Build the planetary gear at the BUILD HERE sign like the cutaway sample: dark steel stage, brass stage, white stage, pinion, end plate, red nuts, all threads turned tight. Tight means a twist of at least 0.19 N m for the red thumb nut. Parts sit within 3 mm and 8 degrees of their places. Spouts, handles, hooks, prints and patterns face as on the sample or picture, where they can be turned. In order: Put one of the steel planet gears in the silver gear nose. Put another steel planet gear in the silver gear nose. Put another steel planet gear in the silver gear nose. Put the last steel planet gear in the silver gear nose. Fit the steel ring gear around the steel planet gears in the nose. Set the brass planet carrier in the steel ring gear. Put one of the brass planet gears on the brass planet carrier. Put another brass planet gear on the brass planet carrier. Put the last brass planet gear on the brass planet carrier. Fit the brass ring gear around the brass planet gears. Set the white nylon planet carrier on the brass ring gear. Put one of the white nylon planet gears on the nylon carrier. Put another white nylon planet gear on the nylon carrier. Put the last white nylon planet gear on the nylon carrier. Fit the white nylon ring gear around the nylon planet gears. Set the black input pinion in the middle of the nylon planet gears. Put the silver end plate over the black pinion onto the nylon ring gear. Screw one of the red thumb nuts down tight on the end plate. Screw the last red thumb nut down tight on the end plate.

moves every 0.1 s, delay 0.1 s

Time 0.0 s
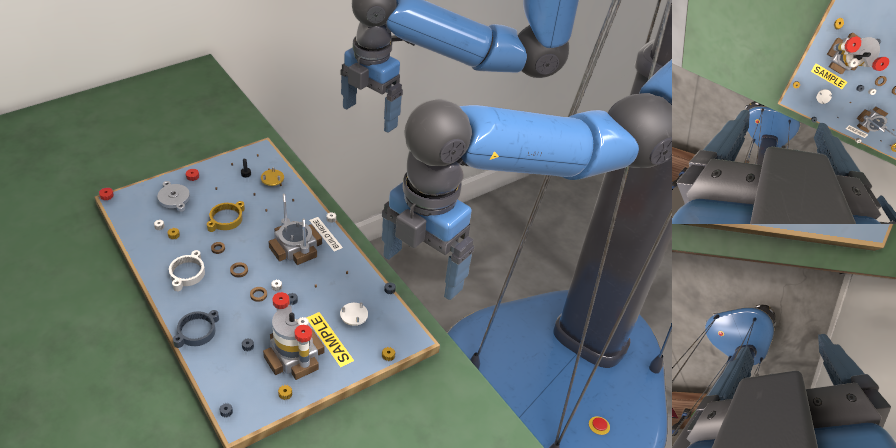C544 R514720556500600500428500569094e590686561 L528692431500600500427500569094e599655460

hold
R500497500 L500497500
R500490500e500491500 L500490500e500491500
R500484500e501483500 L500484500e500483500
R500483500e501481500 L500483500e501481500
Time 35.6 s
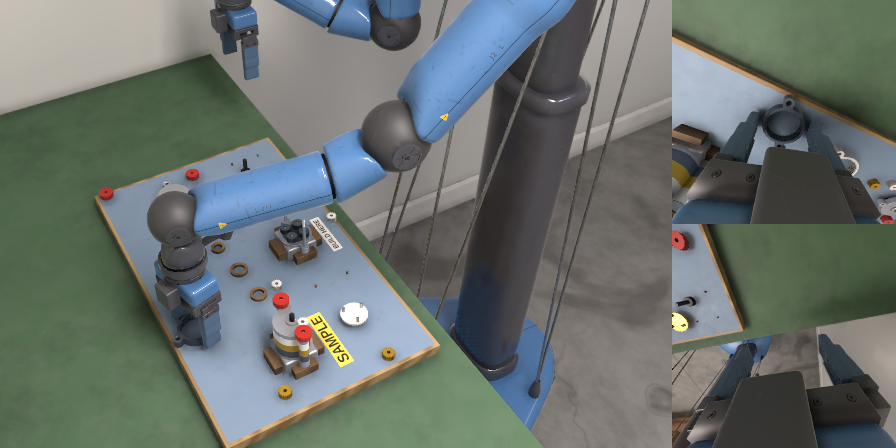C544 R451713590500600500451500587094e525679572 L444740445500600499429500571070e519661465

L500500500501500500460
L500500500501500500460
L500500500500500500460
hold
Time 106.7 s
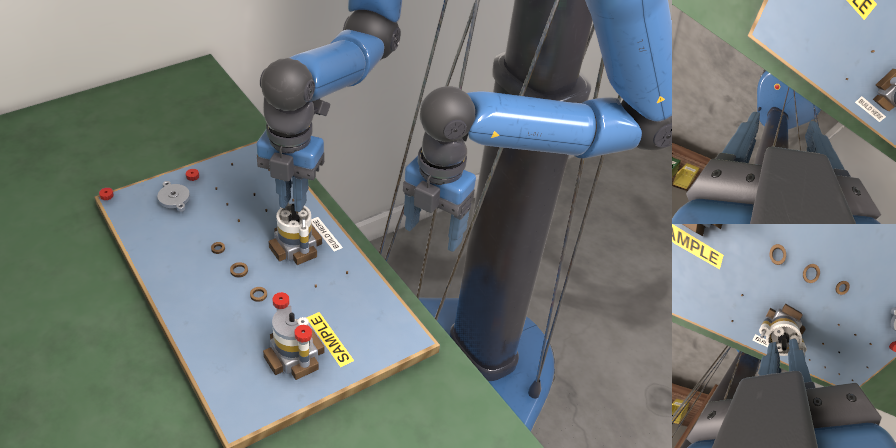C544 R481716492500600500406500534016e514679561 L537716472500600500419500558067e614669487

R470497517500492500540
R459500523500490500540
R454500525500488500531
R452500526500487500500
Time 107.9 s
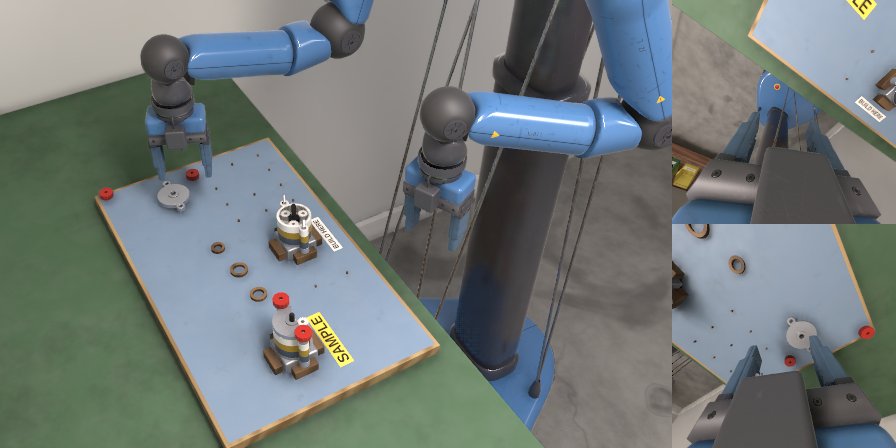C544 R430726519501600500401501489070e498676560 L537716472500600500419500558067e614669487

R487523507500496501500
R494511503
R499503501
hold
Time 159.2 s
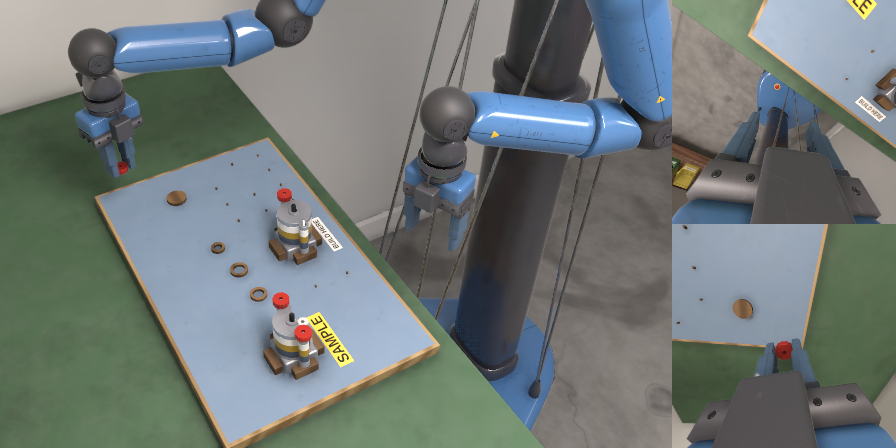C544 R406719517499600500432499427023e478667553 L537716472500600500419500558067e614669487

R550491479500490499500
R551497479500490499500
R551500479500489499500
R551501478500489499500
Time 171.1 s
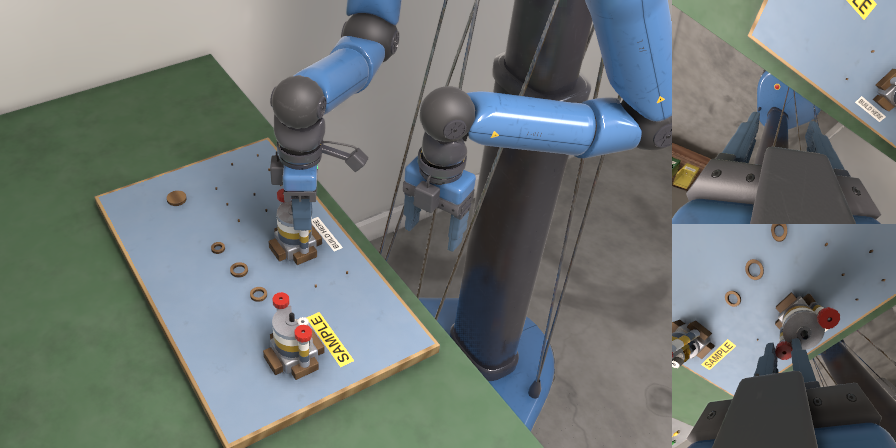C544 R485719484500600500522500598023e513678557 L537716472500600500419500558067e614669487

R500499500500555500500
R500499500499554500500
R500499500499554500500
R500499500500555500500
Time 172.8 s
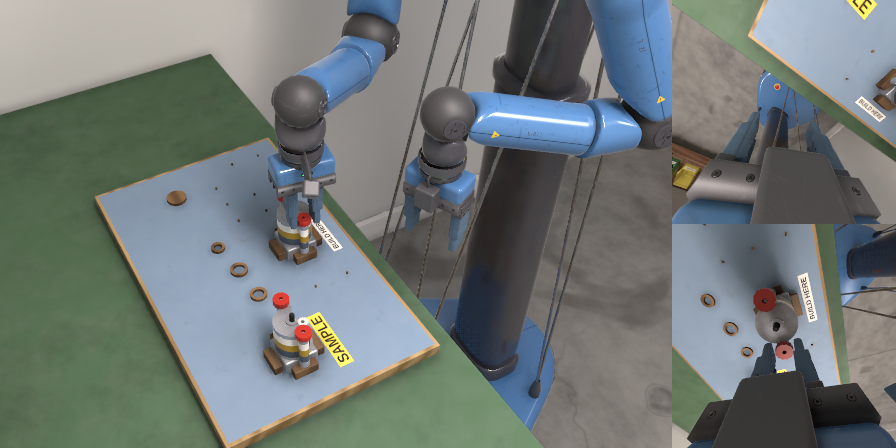C544 R485719484499600499584501555028e513678557 L537716472500600500419500558067e614669487

R500500500501446500500
R500500500501445500500
R500500500500445500500
R500500500500446500500
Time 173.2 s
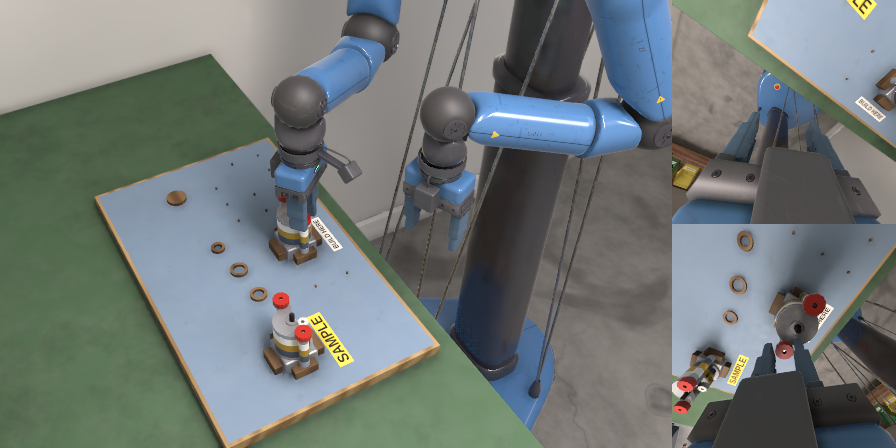C544 R485719484500600500516500599028e513678557 L537716472500600500419500558067e614669487

R500500500500446500500
R500499500500445500500
R500500500500445500500
R500500500500445500500
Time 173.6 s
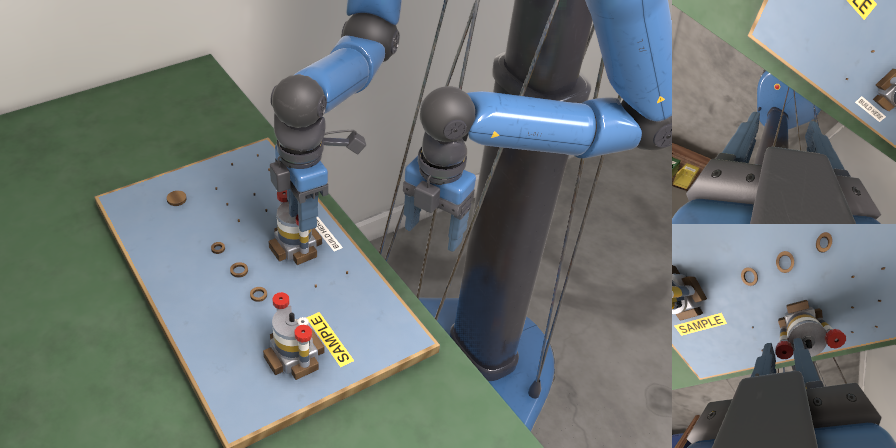C544 R485719484500600499439500579028e513678557 L537716472500600500419500558067e614669487

R500500500500445501500
R500499500500446501500
R501500500501446500500
R500500500501445500500
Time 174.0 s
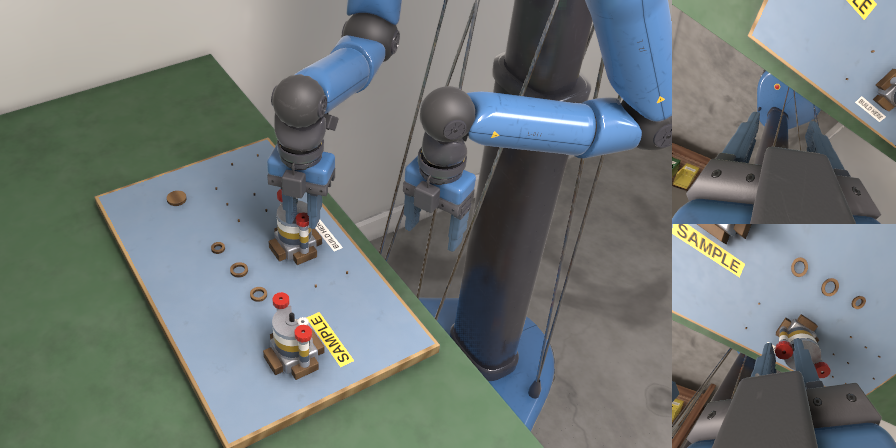C544 R485719484499600499402500519028e513678557 L537716472500600500419500558067e614669487

R500500500500445500500
R500500501500445500500
R500500501500446500500
R500499500500446501500
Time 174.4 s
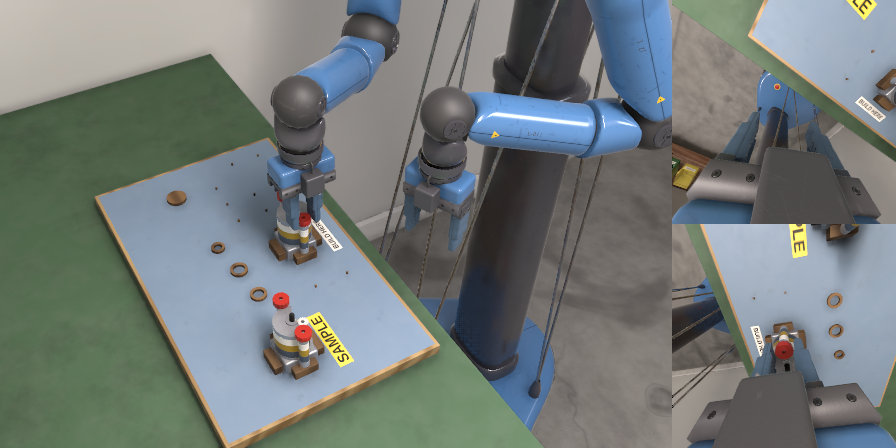C544 R485719484500600500426500433028e513678557 L537716472500600500419500558067e614669487

R500499500500445501500
R500500500500445500500
R500500500500446500500
R500500500500446500500
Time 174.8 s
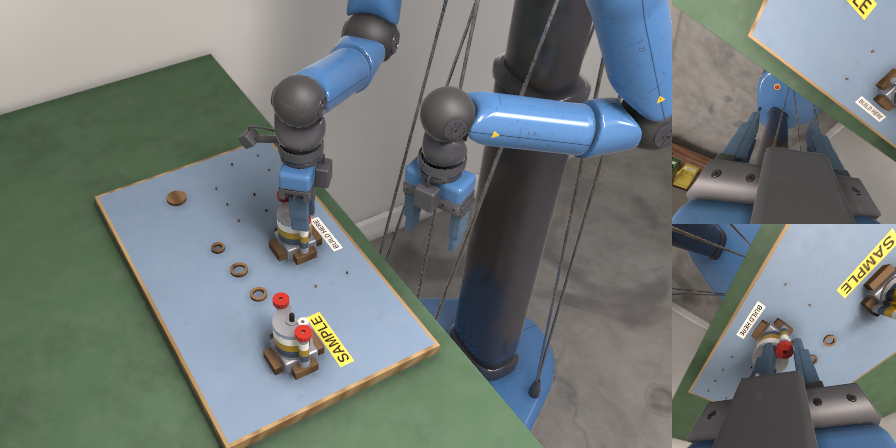C544 R485719484500600499489499401028e513678557 L537716472500600500419500558067e614669487

R500500500500445500500
R500499500500445501500
R500499500500449501491
R501500500500463500500
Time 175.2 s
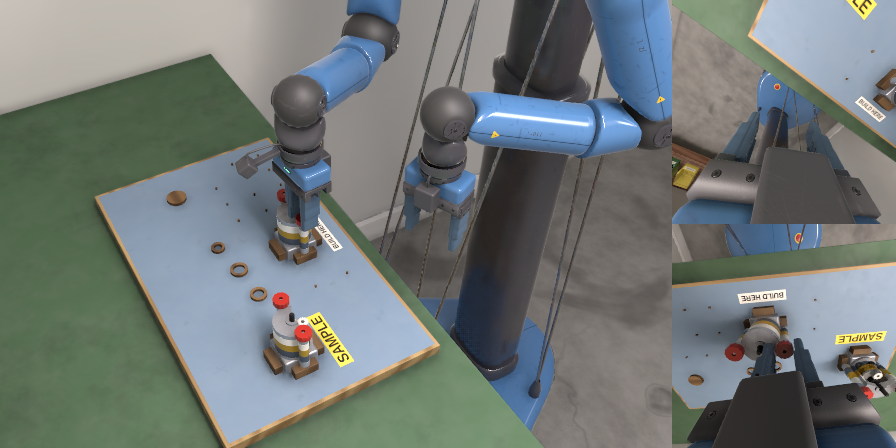C544 R485719484499600499572500431028e514678557 L537716472500600500419500558067e614669487

R500501500500479500500
R500501500500491500500
hold
hold
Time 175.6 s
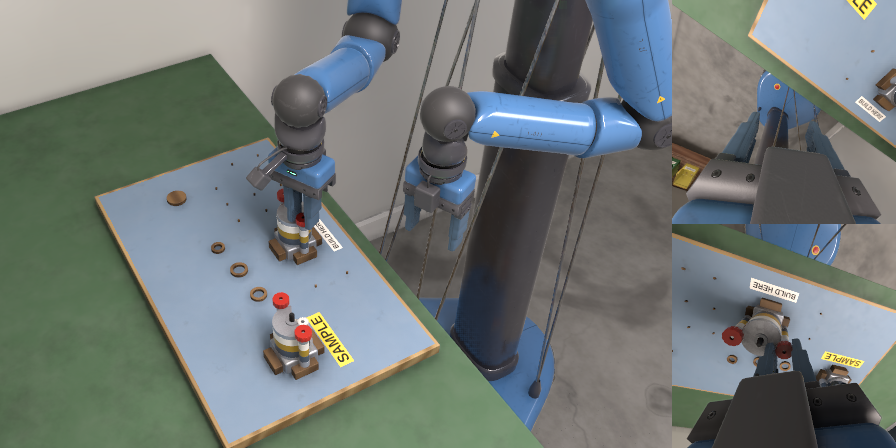C544 R485719484500600499584500446024e513678557 L537716472500600500419500558067e614669487

R500500500500500500494
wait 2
R500500500500523500500
R500500500500546500500
R500500500500554500500
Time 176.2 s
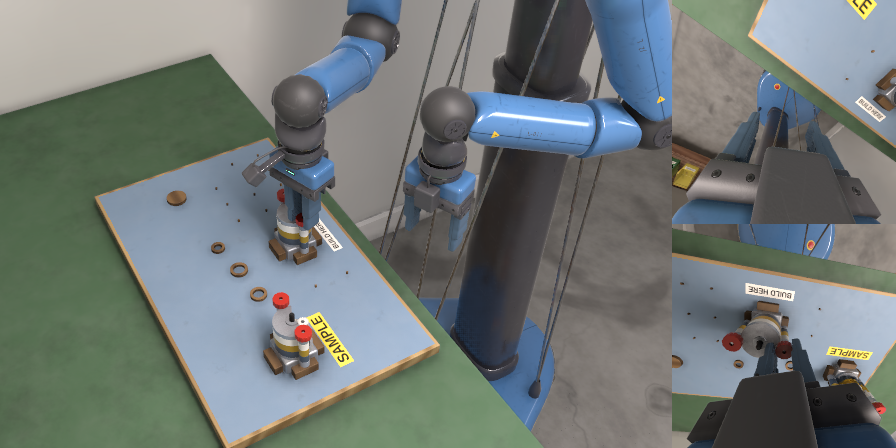C544 R485719484499600499569500428023e514678557 L537716472500600500419500558067e614669487

R500500500500555500500
R500500500500555500500
R500500500500554500500
R500500500499554500500
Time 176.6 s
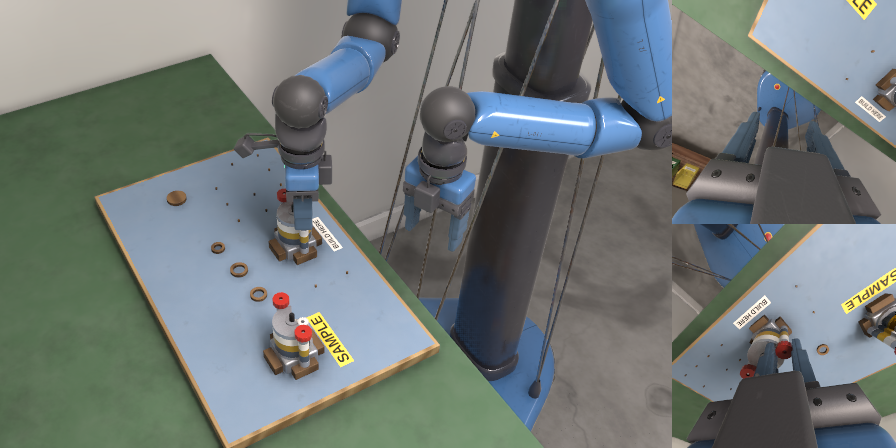C544 R485719484499600500484500401023e513678557 L537716472500600500419500558067e614669487

R500500500499555500500
R500500500499555500500
R500500500499555500500
R500500500499555500500
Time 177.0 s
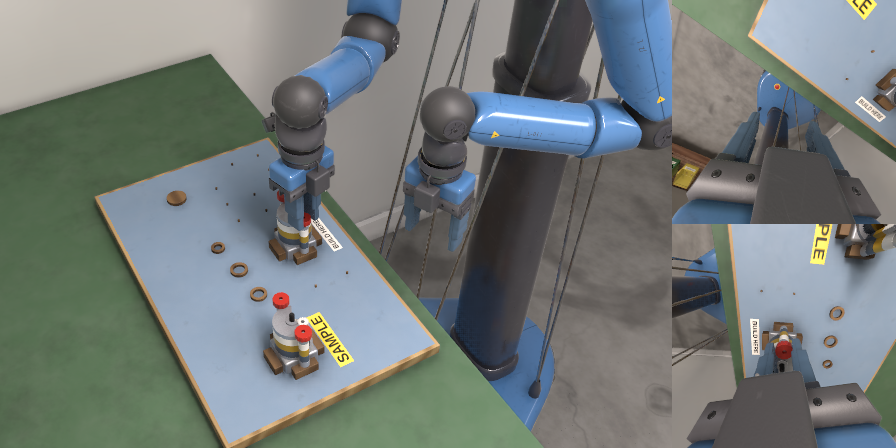C544 R485719484499600500423499437023e513678557 L537716472500600500419500558067e614669487

R500500500499554500500
R500500500499554500500
R500500500499555500500
R500500500500555500500
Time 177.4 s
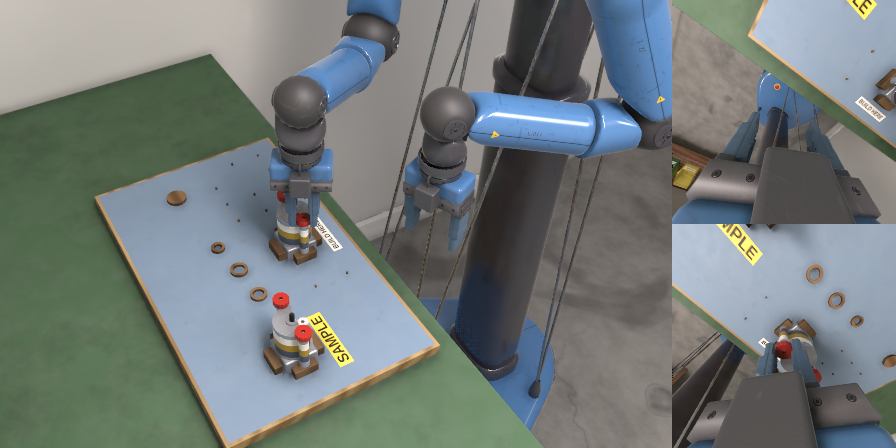C544 R485719484499600500403499524023e513678557 L537716472500600500419500558067e614669487

R500500500500554500500
R500500500499554500500
R500500500499555500500
R500500500500555500500
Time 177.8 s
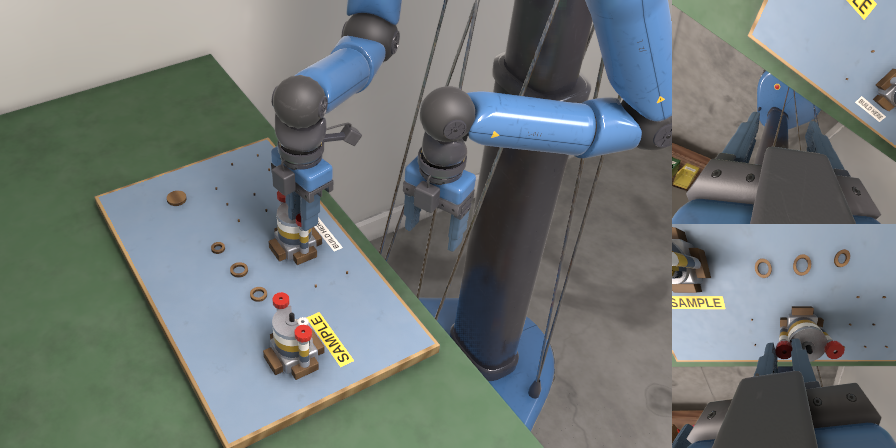C544 R485719484499600500443500582023e513678557 L537716472500600500419500558067e614669487

R500500500500555499500
R500500500499555500500
R500500500499554500500
R500500500499554500500
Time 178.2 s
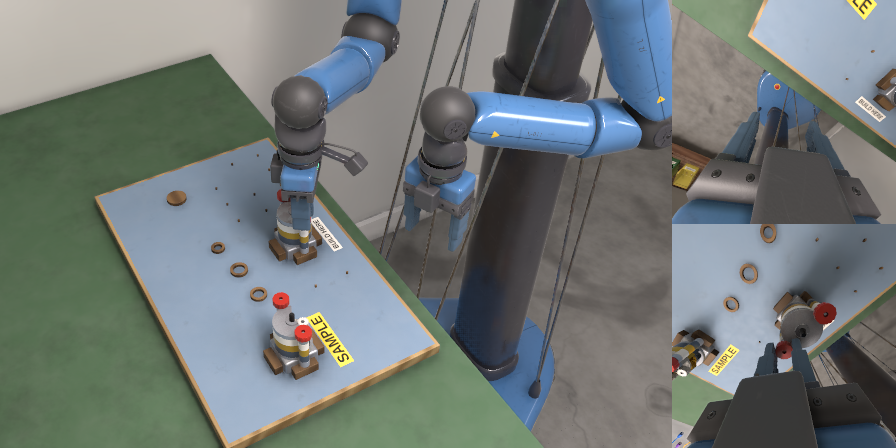C544 R485719484499600500522500598023e513678557 L537716472500600500419500558067e614669487

R500500500499555500500
R500500500499555500500
R500500500499554500500
R500500500499555500500
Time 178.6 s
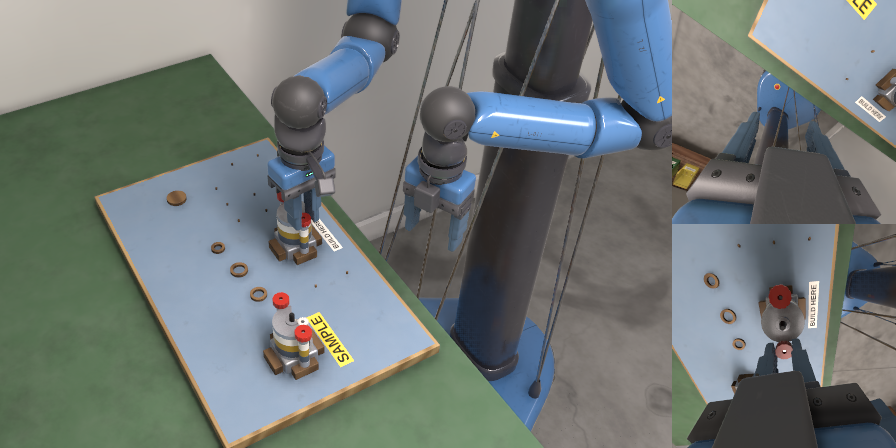C544 R485719484500600500591500541023e513678557 L537716472500600500419500558067e614669487

R500500500499552500510
R500500500500537500505
R500500500500521500500
R500500500500509500500
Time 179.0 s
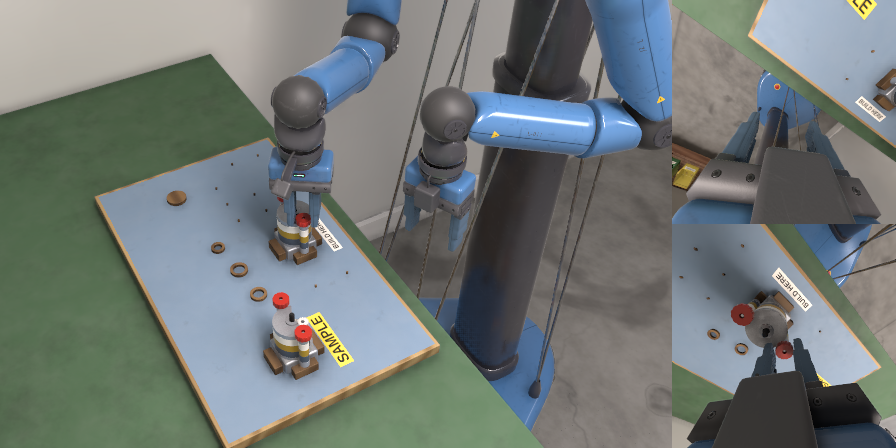C544 R485719484500600500599500488033e513678557 L537716472500600500419500558067e614669487

hold
hold
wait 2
R500499500500477500500
R500499500500454500500
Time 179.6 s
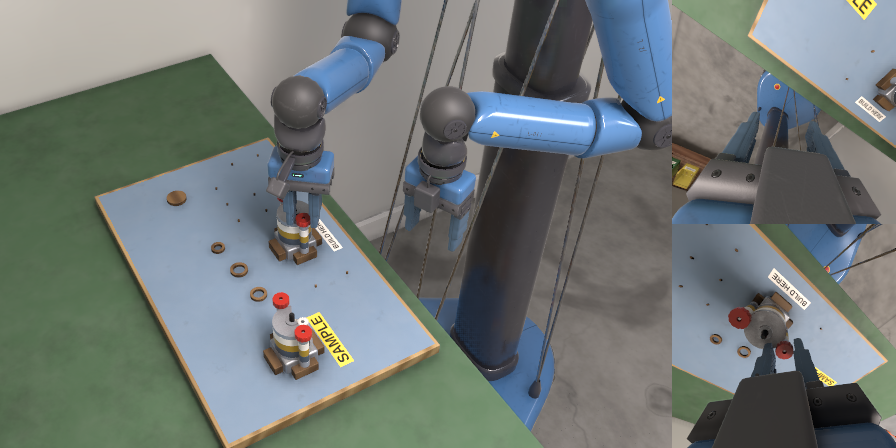C544 R485719484500600500599500488028e513678557 L537716472500600500419500558067e614669487

R500500500500446500500
R500500500500446500500
R500500500500446500500
R500500500500445500500
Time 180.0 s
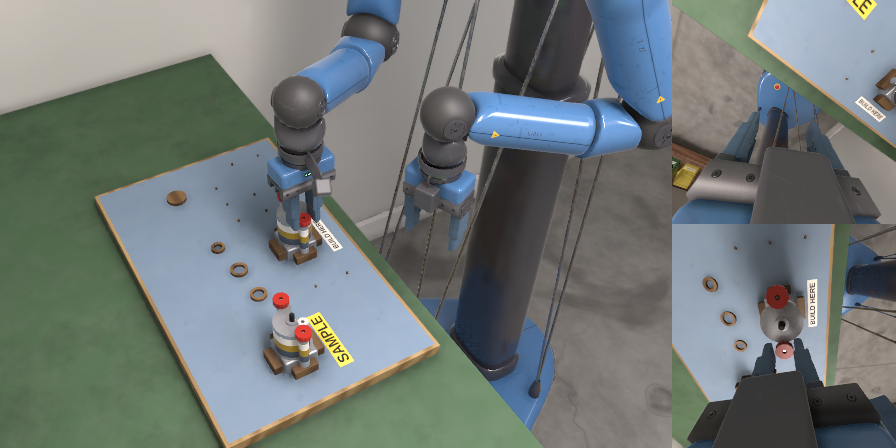C544 R485719484500600500578500563028e513678557 L537716472500600500419500558067e614669487

R500500500500445500500
R500500500500446500500
R500500500500445500500
R500500501500445500500
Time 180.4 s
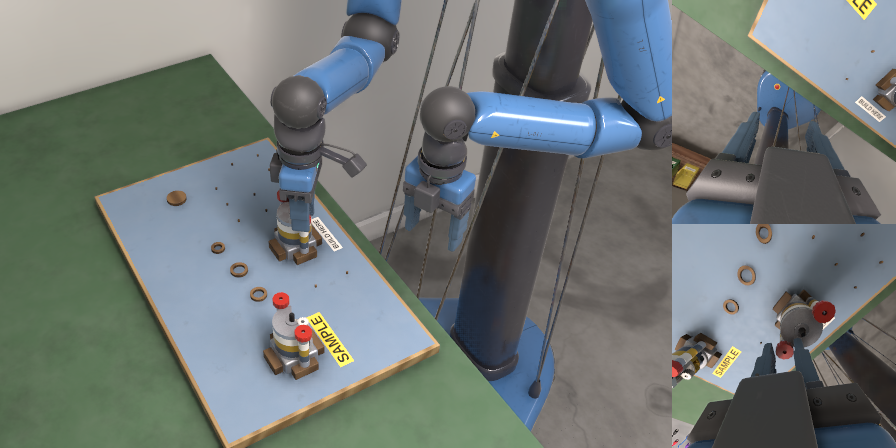C544 R485719484500600500496500600028e513678557 L537716472500600500419500558067e614669487

R500500501500445501500
R500499500500446501500
R500499499500446500500
R500499499501445500500
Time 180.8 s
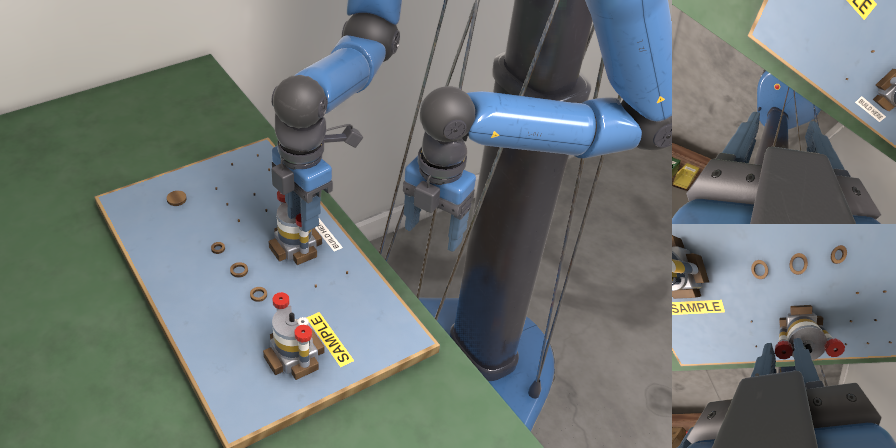C544 R485719484499600499431500572028e514678557 L537716472500600500419500558067e614669487

R500500500501445500500
R500500500500446500500
R500500501500446500500
R501500501500445500500
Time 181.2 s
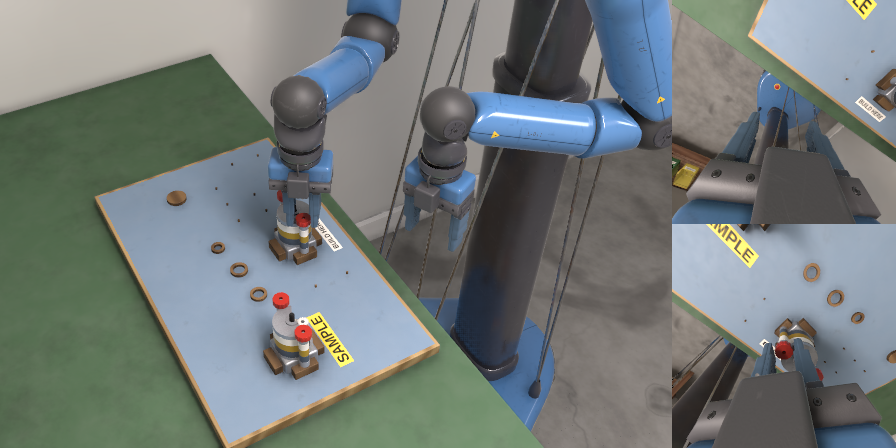C544 R485719484500600500400500498028e513678557 L537716472500600500419500558067e614669487

R500500500500445500500
R500500500500445501500
R500500500500446501500
R500500500500446500500
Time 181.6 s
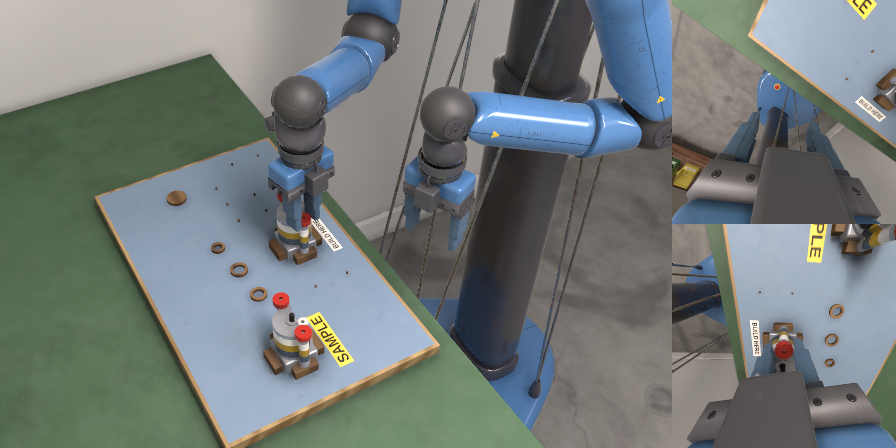C544 R485719484499600500434499425028e513678557 L537716472500600500419500558067e614669487

R500499500500445500500
R500499500500445500500
R500500500501446500500
R500500500500446501500
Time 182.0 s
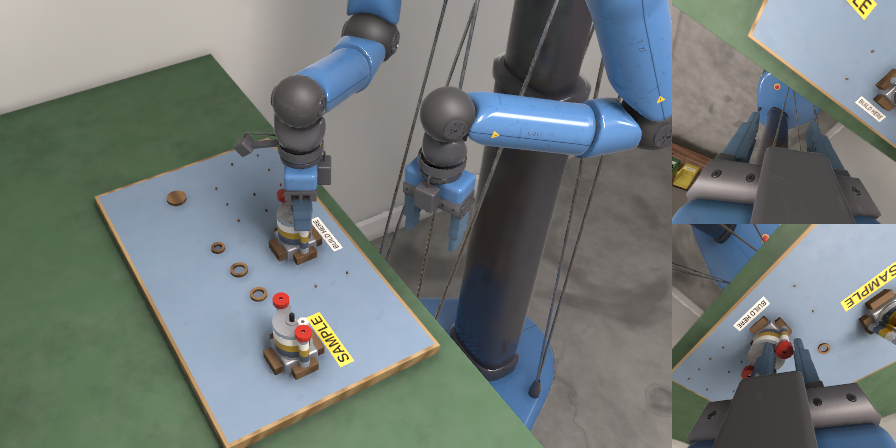C544 R485719484500600500510500401028e513678557 L537716472500600500419500558067e614669487

R500500500500445500500
R500500500500448500491
R500500500500463500500
R501500501500480500500
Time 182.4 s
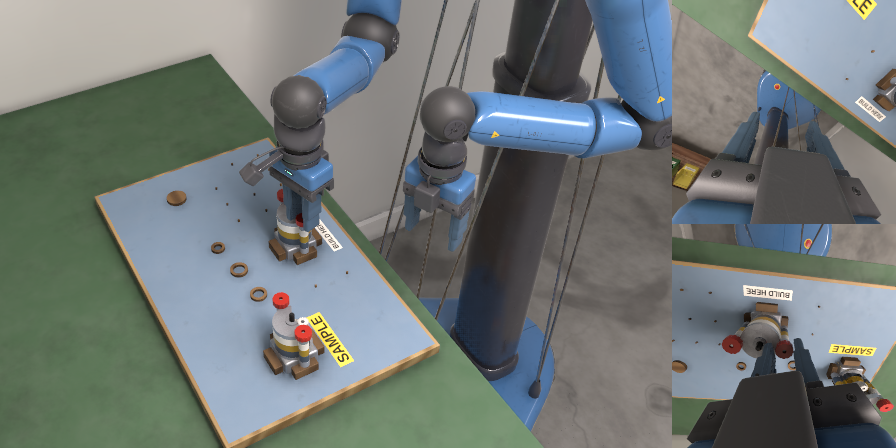C544 R485719484500600500580500439028e513678557 L537716472500600500419500558067e614669487

R500500500500491500500
R500500500
hold
R500500500500500500494
hold
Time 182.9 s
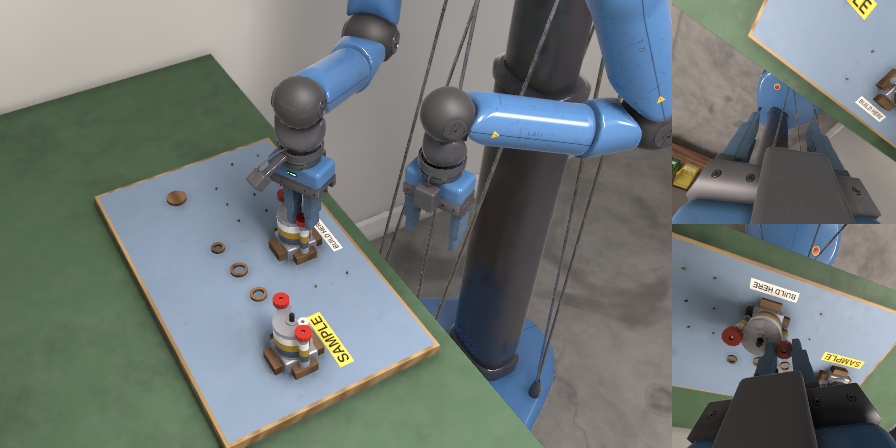C544 R485719484500600500584500446023e513678557 L537716472500600500419500558067e614669487

hold
R500500500500523500500
R500500500500546500500
R500500500500554500500
R500500500500555500500
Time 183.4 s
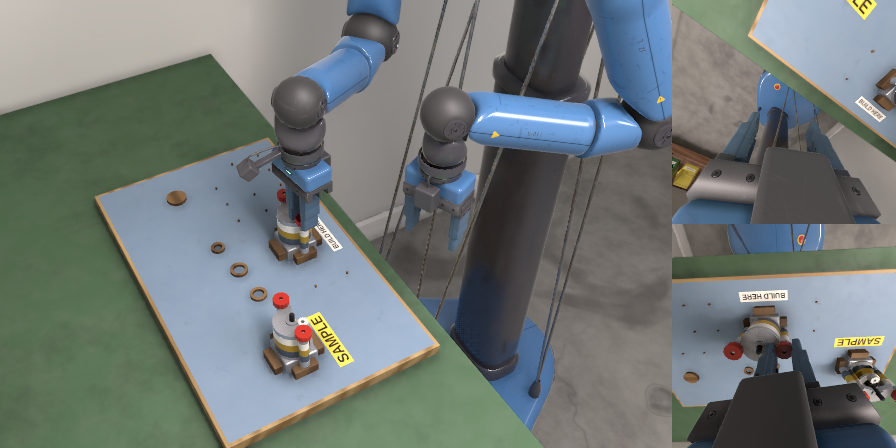C544 R485719484500600500544500410023e513678557 L537716472500600500419500558067e614669487

R500500500500555500500
R500500500500555500500
R500500500499555500500
R500500500499554500500
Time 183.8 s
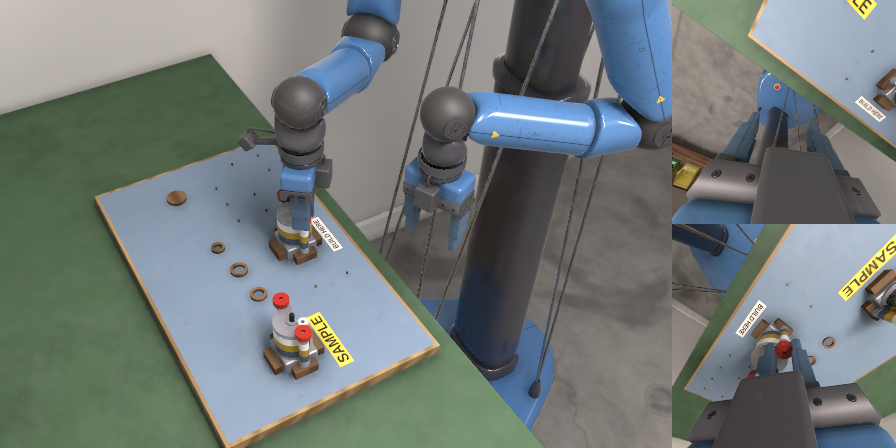C544 R485719484500600500474500404023e513678557 L537716472500600500419500558067e614669487

R500500500500554500500
R500500500500555500500
R500500500499555500500
R500500500499555500500
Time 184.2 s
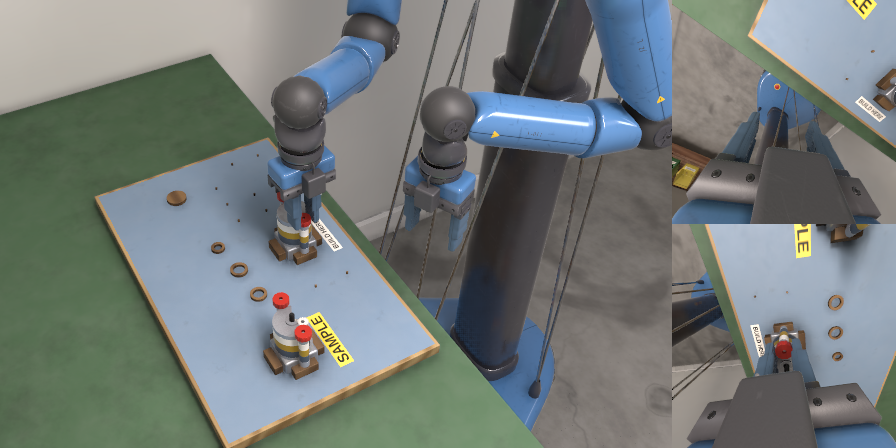C544 R485719484500600500411500454023e513678557 L537716472500600500419500558067e614669487

R500500500500554500500
R500500500500554500500
R500500500500555500500
R500500500500555500500
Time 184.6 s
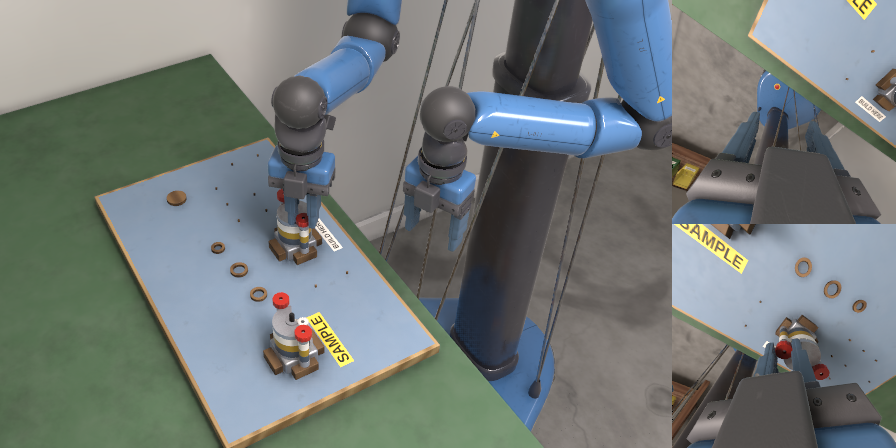C544 R485719484500600500410500543023e513678557 L537716472500600500419500558067e614669487

R500500500499555500500
R500500500499555500500
R500500500500554500500
R500500500500554500500
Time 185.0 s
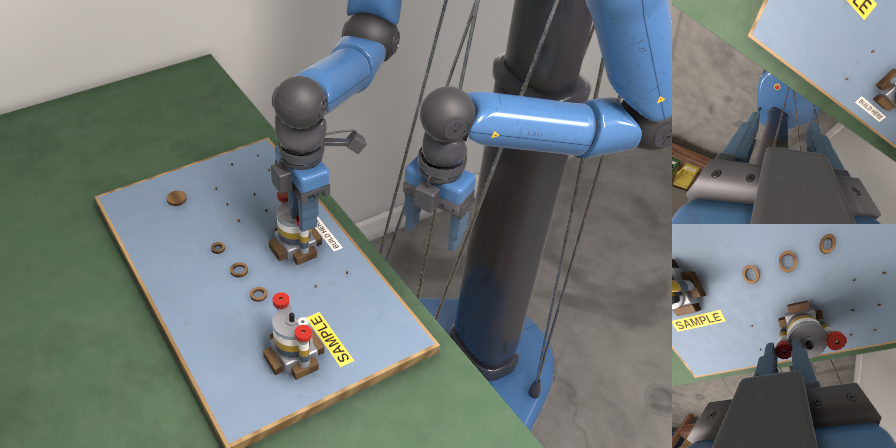C544 R485719484499600500471500596023e513678557 L537716472500600500419500558067e614669487

R499500500499555500500
R499499500499555500500
R500500500499555500500
R500500500499554500500
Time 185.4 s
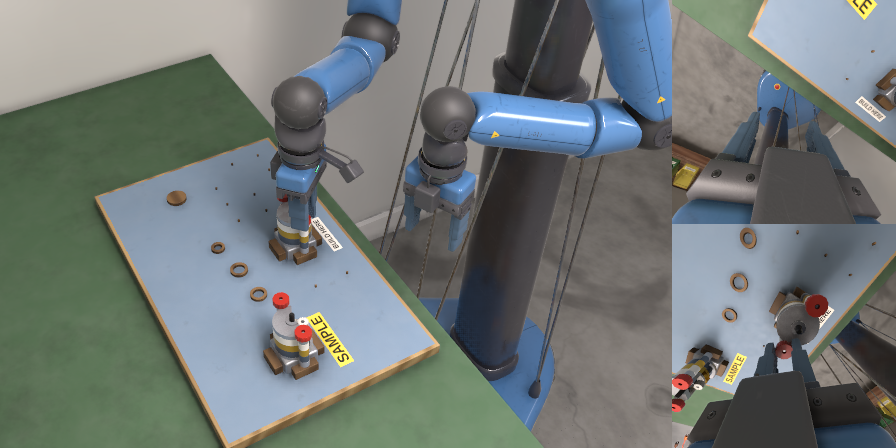C544 R485719484500600500542500591023e513678557 L537716472500600500419500558067e614669487

R500499500499554500500
R500499500500555500500
R500499500500555500500
R500499500500552500510
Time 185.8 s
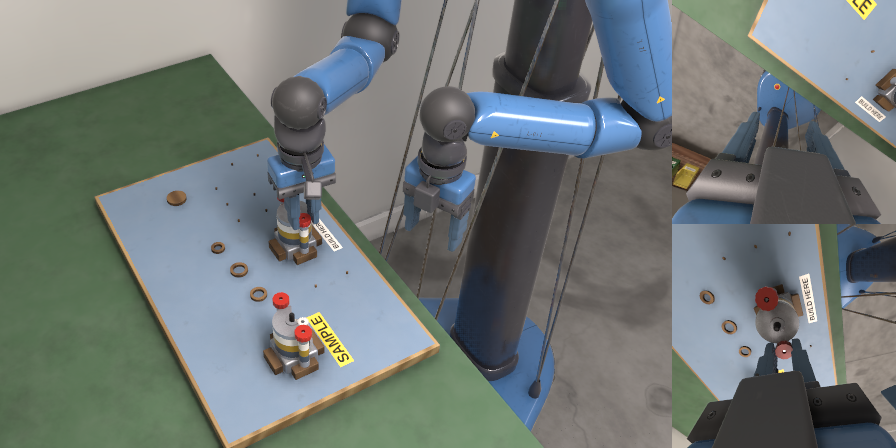C544 R485720484500600500595500531023e513678557 L537716472500600500419500558067e614669487

R500499500500537500505
R500499500500521500500
R500500501500509500500
hold
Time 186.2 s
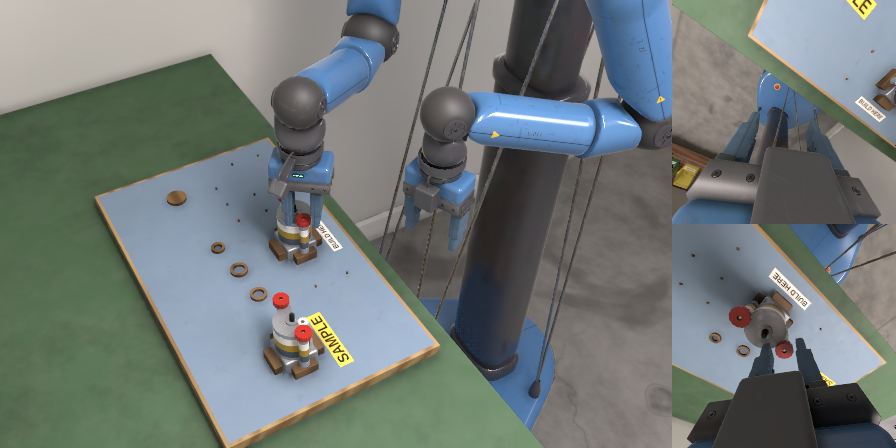C544 R485719484500600500599500483028e513678557 L537716472500600500419500558067e614669487

R500500500
hold
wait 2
R500500500500478500500
R500500500500455500500
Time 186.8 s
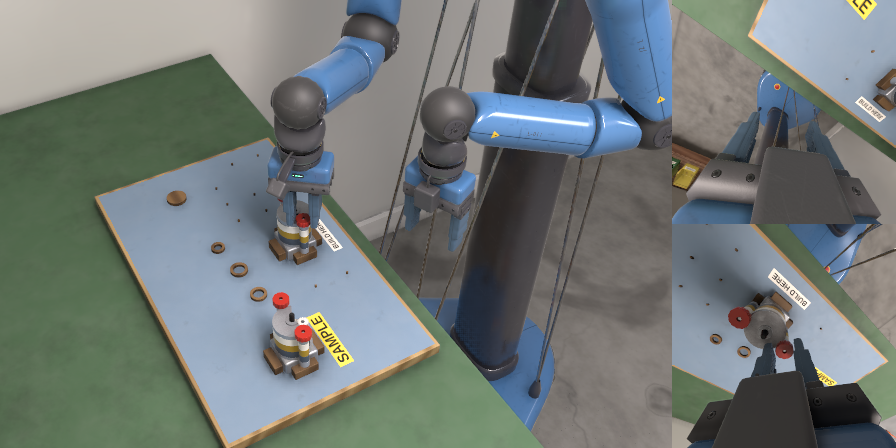C544 R485719484500600500600500496028e513678557 L537716472500600500419500558067e614669487

R500500500500447500500
R500500500500447500500
R500500501500446500500
R500499501500446500500
